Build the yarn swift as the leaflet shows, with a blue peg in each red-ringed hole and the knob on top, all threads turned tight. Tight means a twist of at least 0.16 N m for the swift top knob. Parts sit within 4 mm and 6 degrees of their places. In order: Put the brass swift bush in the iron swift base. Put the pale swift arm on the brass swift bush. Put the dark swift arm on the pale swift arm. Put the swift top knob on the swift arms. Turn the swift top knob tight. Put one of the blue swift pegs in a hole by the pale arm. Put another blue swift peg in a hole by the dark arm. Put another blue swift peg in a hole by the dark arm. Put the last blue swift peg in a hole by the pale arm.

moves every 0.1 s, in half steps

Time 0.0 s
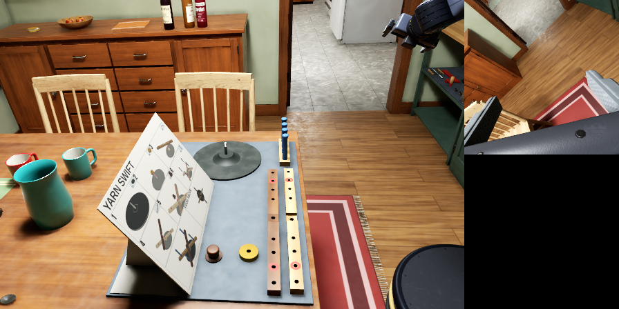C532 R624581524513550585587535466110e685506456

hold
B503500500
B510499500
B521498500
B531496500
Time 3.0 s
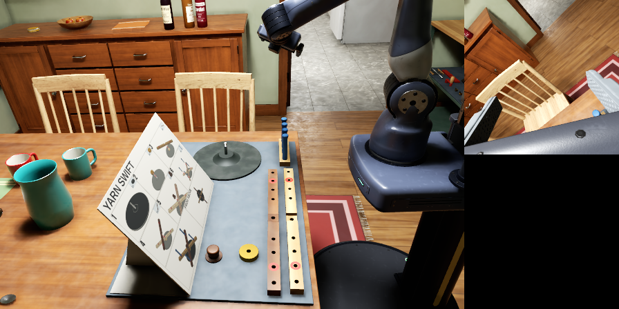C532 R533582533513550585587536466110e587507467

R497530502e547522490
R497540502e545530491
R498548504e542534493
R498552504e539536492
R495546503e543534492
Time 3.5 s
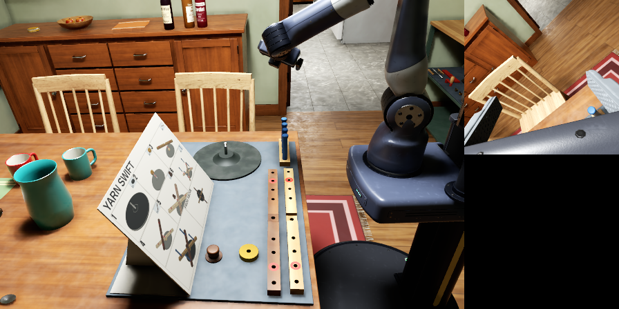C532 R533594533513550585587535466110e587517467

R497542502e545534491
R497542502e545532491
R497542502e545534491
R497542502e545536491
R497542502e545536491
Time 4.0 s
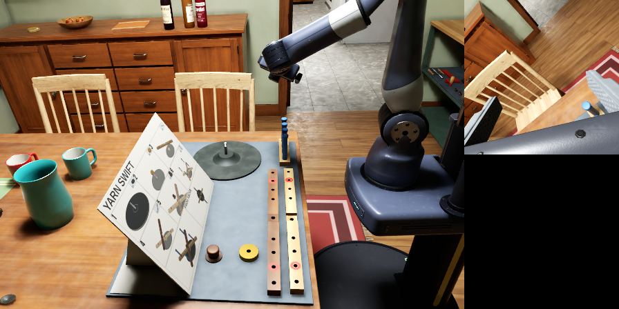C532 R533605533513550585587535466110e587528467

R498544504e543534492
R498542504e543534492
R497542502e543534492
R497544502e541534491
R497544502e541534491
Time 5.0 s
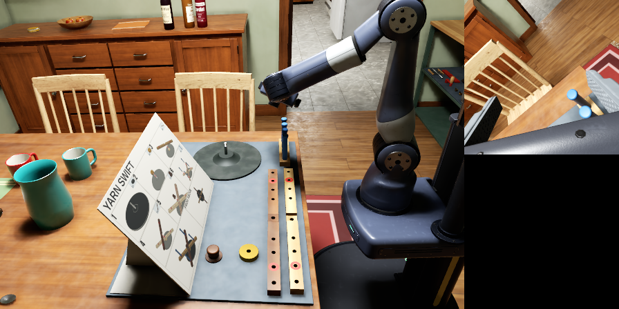C532 R533625533513550585587536466110e588550467

R497510502e543506492
hold
hold
hold
R497504499498500501460
R495504482493502504460
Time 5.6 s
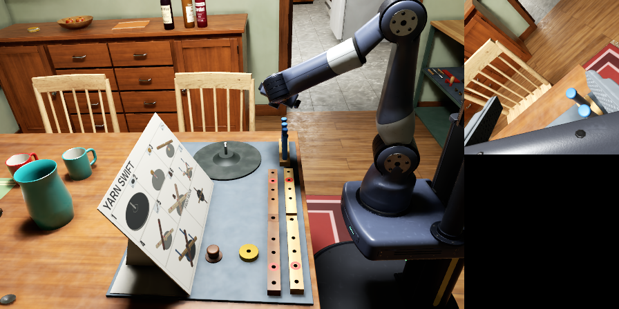C532 R533626533513551585587536466109e588552467

R490504462488504507460
R485508437478506510468
R483514413473506513500
R479518402472506516500
R478522395470508517500
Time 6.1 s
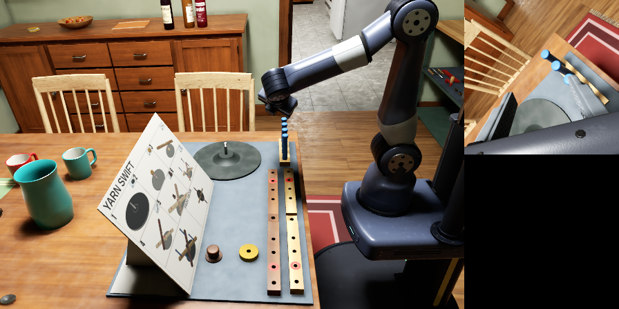C532 R529628511509569572580538453067e592551464

R478524395469508515500
R477526394471506514500
R478530395471506514500
R478532395471508514500
R476530396471508514500
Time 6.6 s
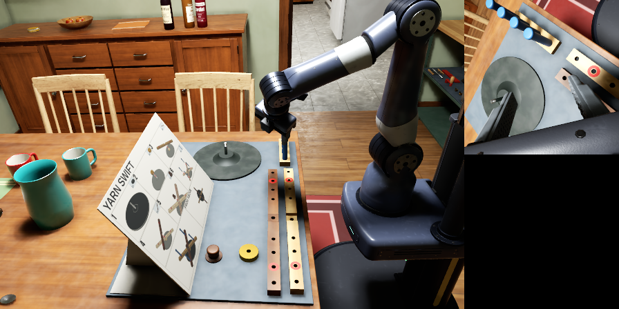C532 R523635485503585553572535441067e592551462

R475532395471506514500
R476534396472506516500
R477536398472508516500
R475536399471508514500
R474536397471506514500
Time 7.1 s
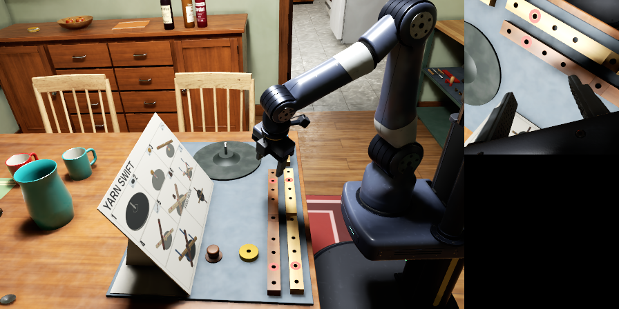C532 R516644453492596528563527427067e588552459

R475538395469506515500
R476536396468508516500
R474536397469508518500
R474534402469508518500
R475534404468508516500
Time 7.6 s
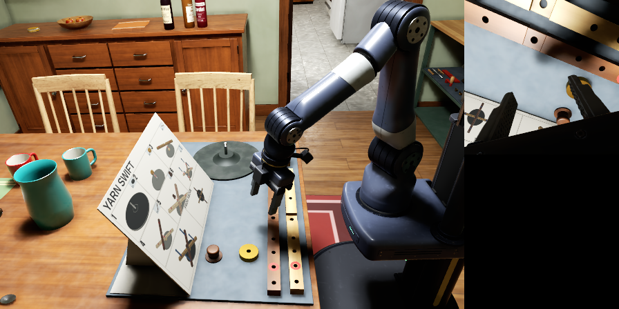C532 R511652427478598505555516418067e583553455

R479530413468506516500
R481522426469506518500
R483516441472508516500
R489512465478506510500
R491506484485502506500
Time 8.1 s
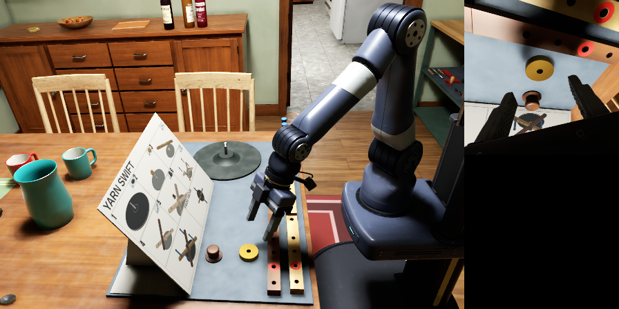C532 R506658409464592482548501412067e580554452

R494502497493500504500
R496502500
R498502501498500501500
hold
hold
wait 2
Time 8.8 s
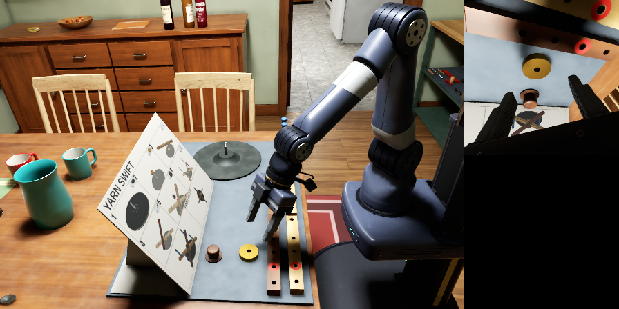C532 R506657408463591479548500412067e581554452

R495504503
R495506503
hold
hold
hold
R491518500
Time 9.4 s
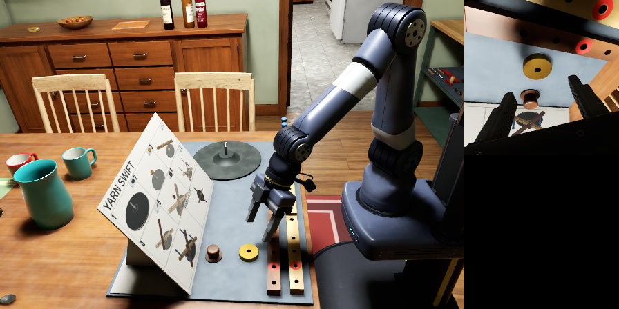C532 R506658409463590479548500412067e580554452

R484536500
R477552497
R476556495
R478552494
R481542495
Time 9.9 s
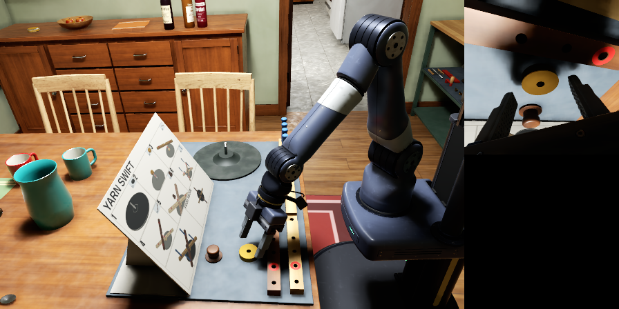C532 R501670407463591480548500412067e570558447

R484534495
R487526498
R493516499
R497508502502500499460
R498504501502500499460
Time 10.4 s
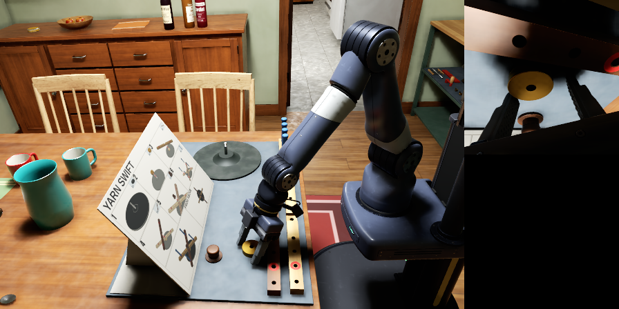C532 R499675407463591480548501412058e565561444

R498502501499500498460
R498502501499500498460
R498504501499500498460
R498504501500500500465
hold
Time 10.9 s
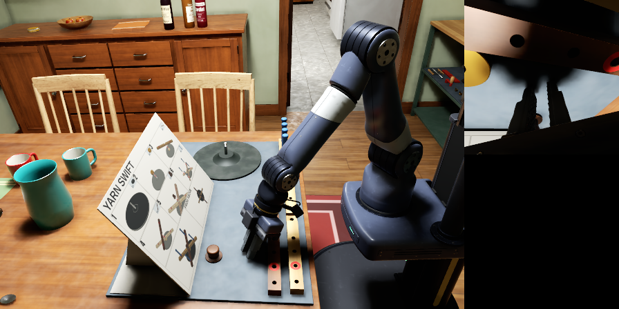C532 R499676406463591480548501412012e565561444

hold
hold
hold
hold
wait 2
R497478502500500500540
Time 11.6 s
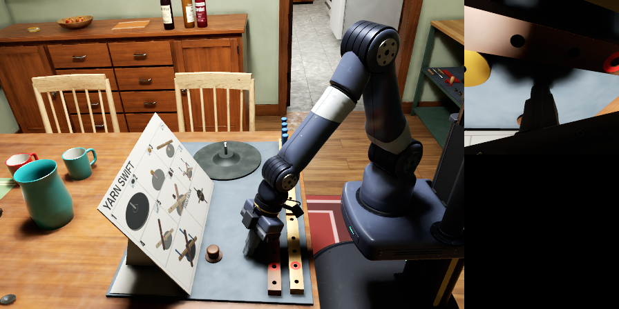C532 R499675406463591480548500412000e565561444

R498458504500502500540
R503456514500514500540
R511466528499526498540
R521474541499532498540
R530482552500536500540
